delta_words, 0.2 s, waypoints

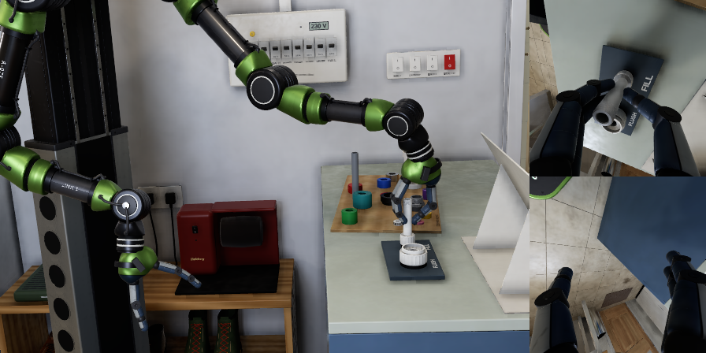R -250 666 1458, 55 83 -4, 78 -50 38, 126, tips 0 -75 146, 12 74 147, -12 74 147. L 307 534 1574, -25 97 0, 97 25 4, 10, tips 0 15 144, 12 -12 146, -12 -12 146. Base. Camera 1500, -1 26 97, 100 5 0

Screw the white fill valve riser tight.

R right 0 tipaway 0t500500500i500500500m500500500 L near 2 tipnear 1 cw 16 tipright 1 close 10t500488495i500509496m500509496 B500500500
